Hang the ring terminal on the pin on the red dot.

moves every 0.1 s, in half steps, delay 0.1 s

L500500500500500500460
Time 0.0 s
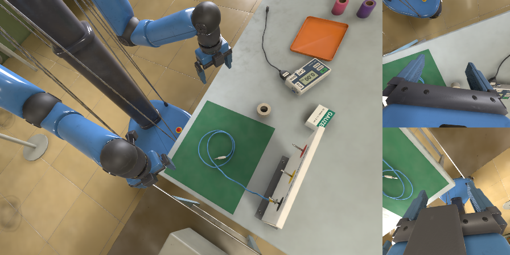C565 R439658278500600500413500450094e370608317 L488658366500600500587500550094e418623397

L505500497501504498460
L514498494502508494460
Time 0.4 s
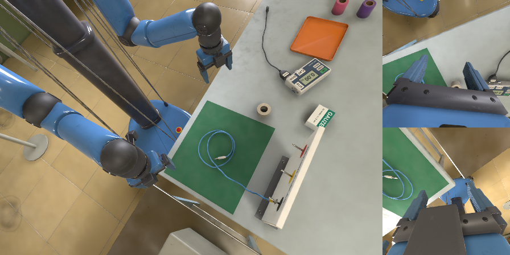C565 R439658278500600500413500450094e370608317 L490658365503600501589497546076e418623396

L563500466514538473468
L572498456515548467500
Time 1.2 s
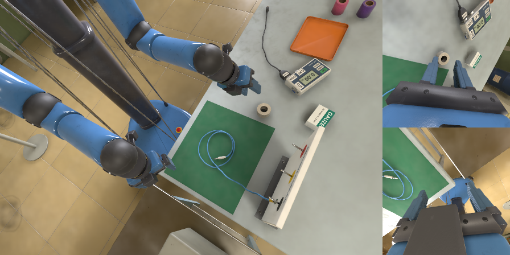C565 R439658278500600500413500450094e370608317 L518657341554584507581450468036e427623390

L536472408529556462500
L524468403529556462500
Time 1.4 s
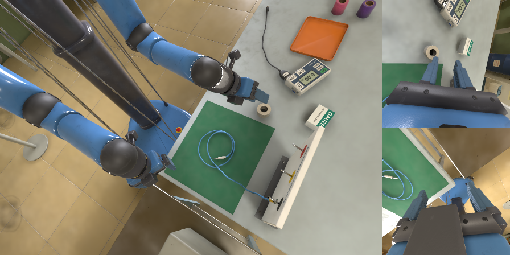C565 R439658278500600500413500450094e370608317 L523654332566575503565445447036e428623387

L516462397529554462500
L506462394531554463500
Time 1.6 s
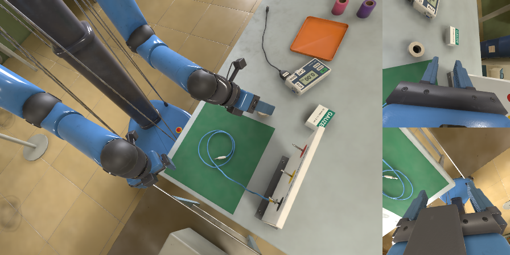C565 R439658278500600500413500450094e370608317 L526649318578563494538445426036e430622383

L497460391531552463500
L488462391529550462500
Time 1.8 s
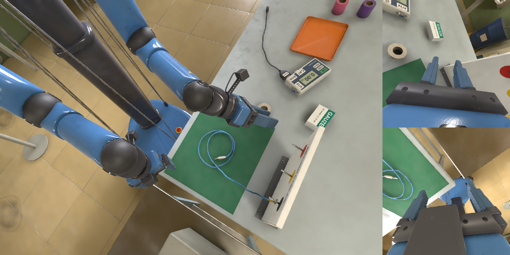C565 R439658278500600500413500450094e370608317 L526646309583555487521450416036e430622381

L480462393528550464500
L471464395528548464500
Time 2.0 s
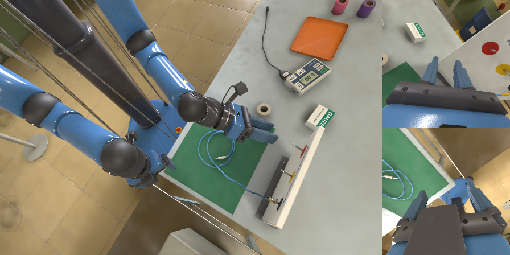C565 R439658278500600500413500450094e370608317 L524642297586545477498458409036e431621378

L463466394527546464500
L456468397527544464500
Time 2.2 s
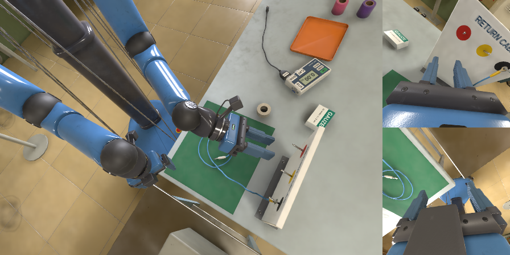C565 R439658278500600500413500450094e370608317 L521638285587536466477470407036e431620376

L453472406524538465500
L454476419519534470500
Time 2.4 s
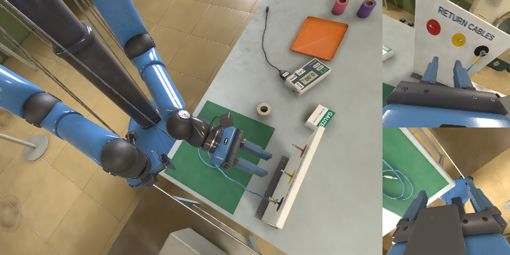C565 R439658278500600500413500450094e370608317 L516635274585529456459484410036e431620373

L463484440514526479500
L475488462510518486500
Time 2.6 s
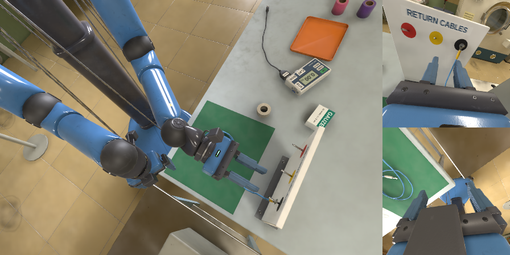C565 R439658278500600500413500450094e370608317 L511633266582523448448494415036e431619370

L484494481505510491500
L493498494
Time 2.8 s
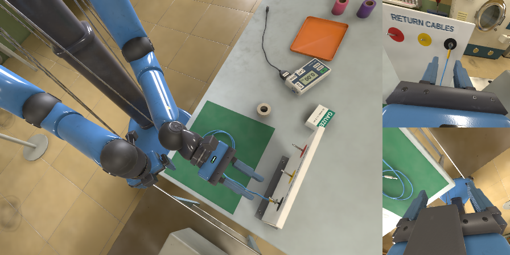C565 R439658278500600500413500450094e370608317 L509632262580521444443500418036e431619369

hold
hold
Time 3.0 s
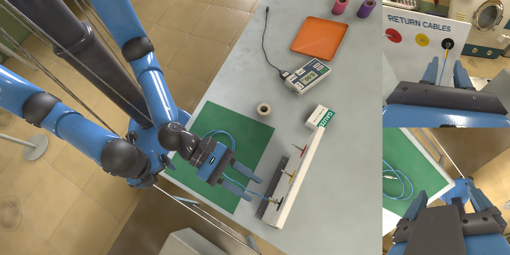C565 R439658278500600500413500450094e370608317 L508632262580520444443500418036e430619369

L502500501500500500483
L507498496
L515496490
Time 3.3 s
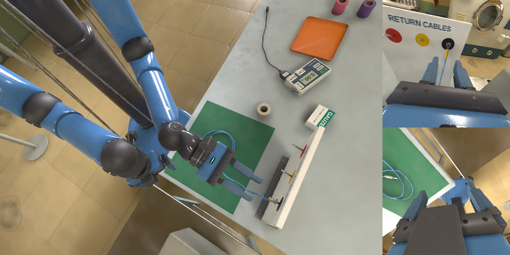C565 R439658278500600500413500450094e370608317 L508632262580520444443500418036e431619369

L526498482501500502500
L533498478
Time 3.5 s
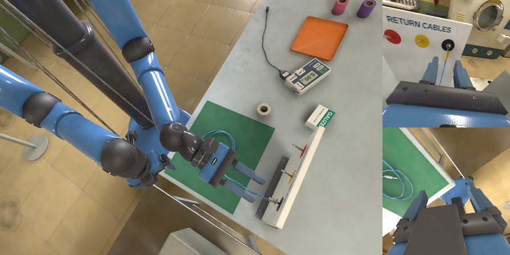C565 R439658278500600500413500450094e370608317 L510632261580520444443500418036e431618368

L531502479501500502500
L523504484
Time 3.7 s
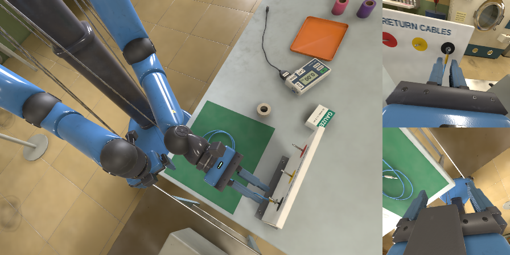C565 R439658278500600500413500450094e370608317 L514631258580521444443500418019e434616364

L516504488
L512502493
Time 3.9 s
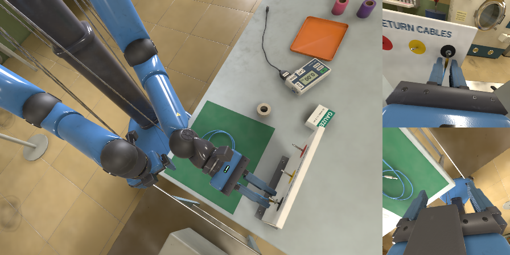C565 R439658278500600500413500450094e370608317 L516632256580522444443500418019e435615362

L507500496
hold
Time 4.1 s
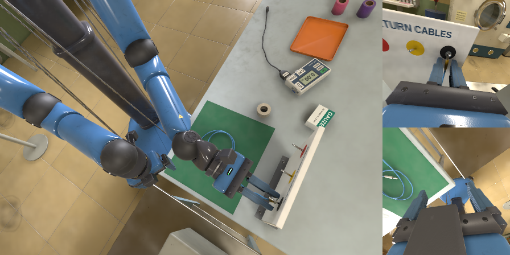C565 R439658278500600500413500450094e370608317 L518632255580522444443500418019e436614360

hold
L499500502500500500481
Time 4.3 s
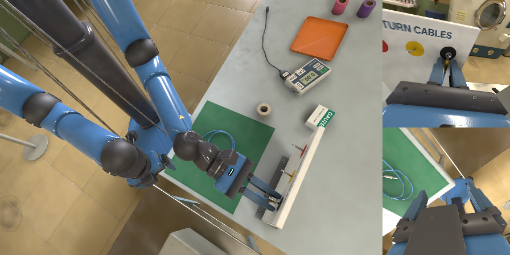C565 R439658278500600500413500450094e370608317 L518632255580522444443500418019e437614360

hold
L500498500
hold
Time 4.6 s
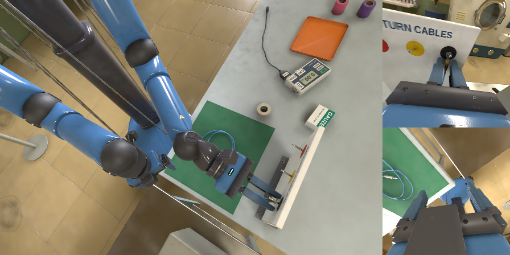C565 R439658278500600500413500450094e370608317 L518633255580522444443500418015e437614360

hold
hold
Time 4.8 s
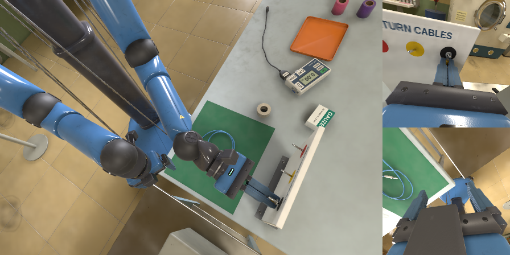C565 R439658278500600500413500450094e370608317 L518632255580522444443500418005e437614360

hold
hold
L493496504
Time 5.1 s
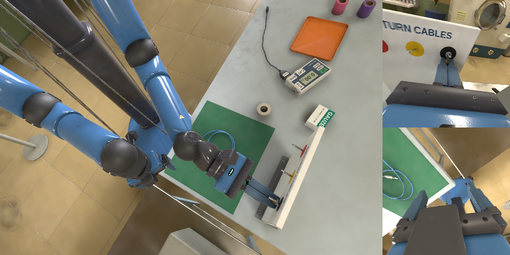C565 R439658278500600500413500450094e370608317 L518632255580522444443500418005e437614360

L487490509
L480488511
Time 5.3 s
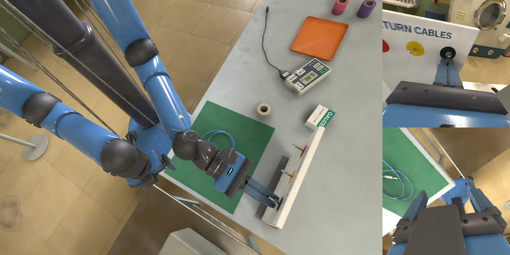C565 R439658278500600500413500450094e370608317 L517632256580522444443500418005e436614361

L477486515
L481484526
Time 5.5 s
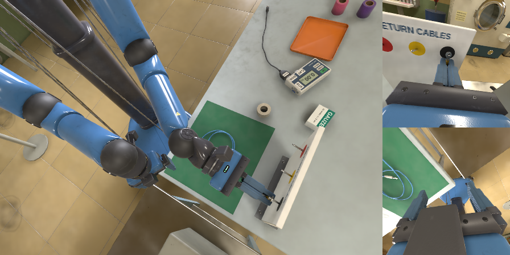C565 R439658278500600500413500450094e370608317 L515630257580522444443500418005e435615362

L488484538
L506488555501500502500
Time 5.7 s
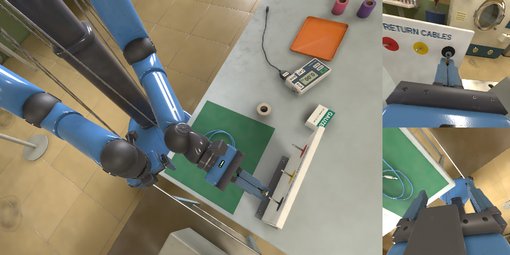C565 R439658278500600500413500450094e370608317 L513629260580522444443500418005e433617365

L526492573
L540496581503500505500
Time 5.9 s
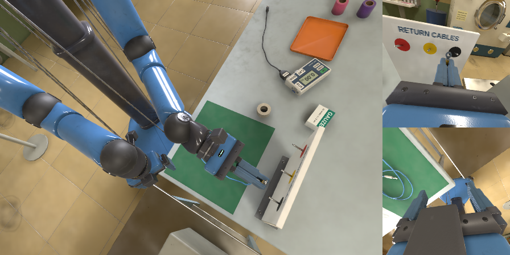C565 R439658278500600500413500450094e370608317 L514628267580523444442500418005e432619370

L546500581502500507500
L549502571503498505500
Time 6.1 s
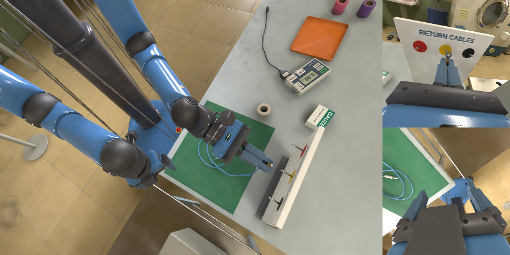C565 R439658278500600500413500450094e370608317 L519628276579526444442500418005e431620376

L547504556
L536506535
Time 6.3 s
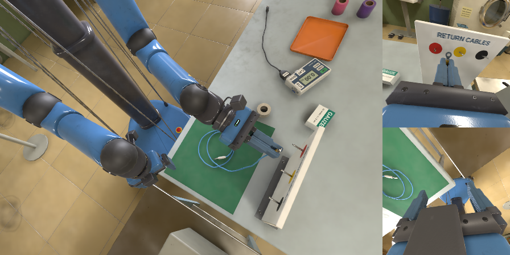C565 R439658278500600500413500450094e370608317 L524628284579528445443499418005e431621379

L523506515500500500500
L513504506
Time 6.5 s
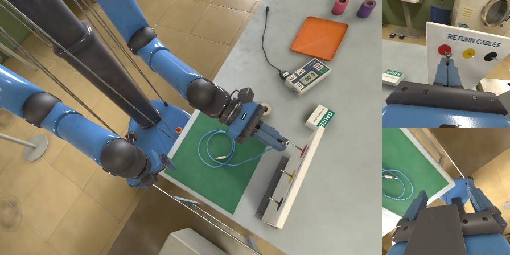C565 R439658278500600500413500450094e370608317 L528629287579528445443500418005e431621381

L504500501
hold
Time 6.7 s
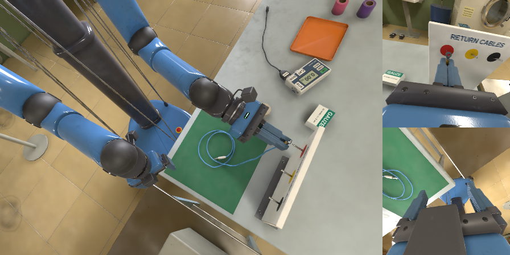C565 R439658278500600500413500450094e370608317 L529629287579528445443500418005e432621381

hold
hold
L502500499
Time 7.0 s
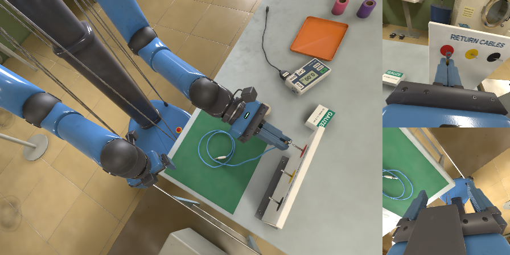C565 R439658278500600500413500450094e370608317 L529629287579528445443500418005e432621381

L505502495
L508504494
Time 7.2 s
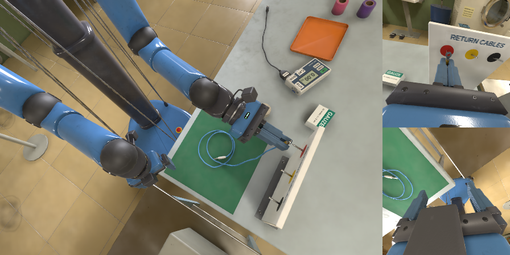C565 R439658278500600500413500450094e370608317 L529629287579528445443500418005e432621380

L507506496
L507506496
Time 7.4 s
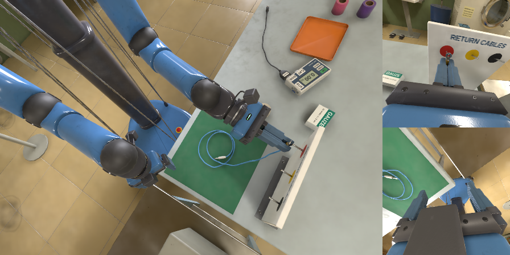C565 R439658278500600500413500450094e370608317 L530630286579528445443500418005e433621380

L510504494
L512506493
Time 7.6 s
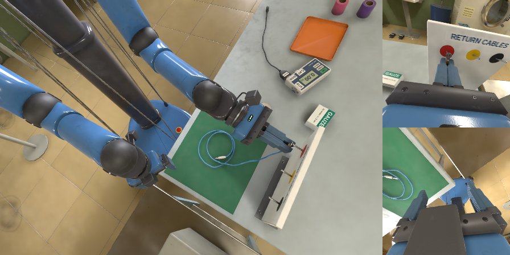C565 R439658278500600500413500450094e370608317 L531631285579528445443500418005e433621379

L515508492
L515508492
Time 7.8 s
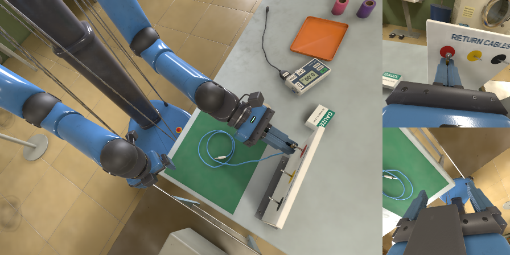C565 R439658278500600500413500450094e370608317 L533631284579528445443500418005e434620378

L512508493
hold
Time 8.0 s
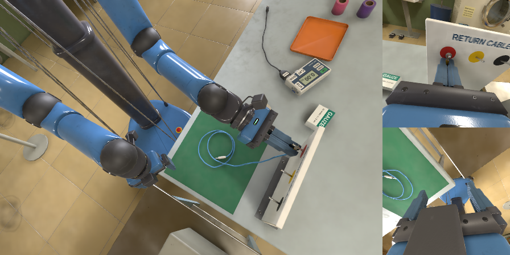C565 R439658278500600500413500450094e370608317 L534632283579527445443500418005e436620377

hold
hold
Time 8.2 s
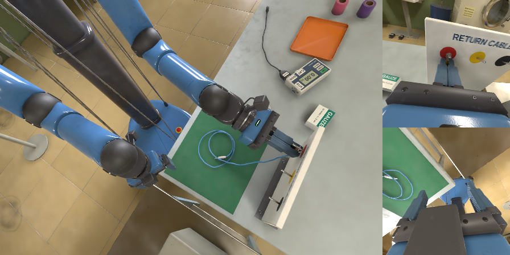C565 R439658278500600500413500450094e370608317 L535632283579527445443500418005e436620376

hold
L500500500500500500517
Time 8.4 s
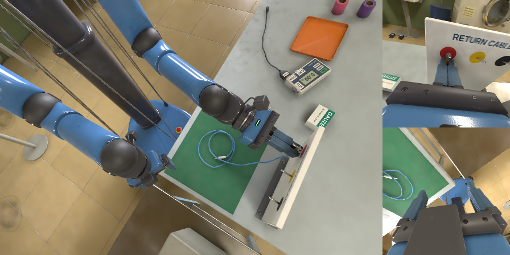C565 R439658278500600500413500450094e370608317 L535632283579528445443500418005e436620376

hold
hold
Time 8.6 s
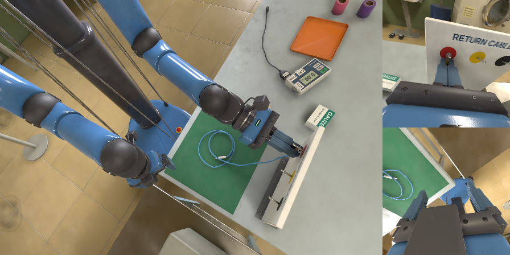C565 R439658278500600500413500450094e370608317 L535633283579528445443500418007e436620376

hold
hold
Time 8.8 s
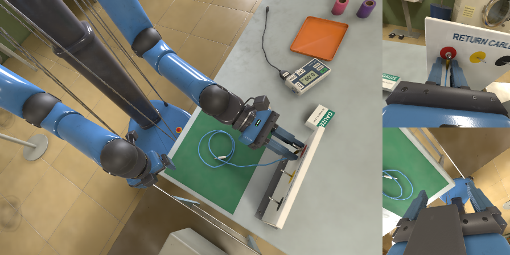C565 R439658278500600500413500450094e370608317 L535633283579528445443500418022e436620376

hold
L495498505500500500538
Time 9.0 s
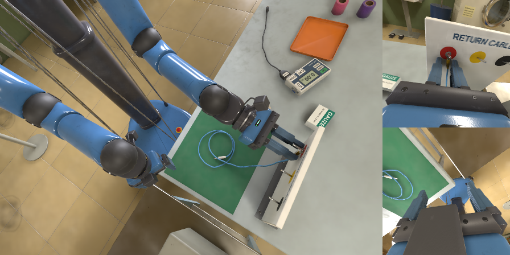C565 R439658278500600500413500450094e370608317 L535633283579528445443500418022e436620376

L485494510
L469490521
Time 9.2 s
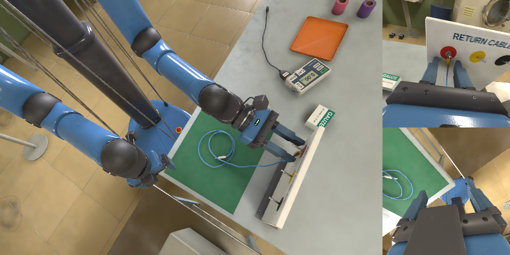C565 R439658278500600500413500450094e370608317 L534633284579528445443500418044e436620376

L453486535
L442486544
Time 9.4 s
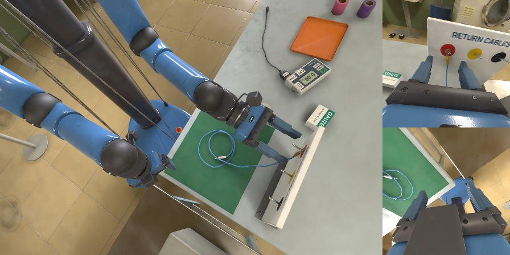C565 R439658278500600500413500450094e370608317 L530631286579528445443500418060e434621379

L439486548
L448488540
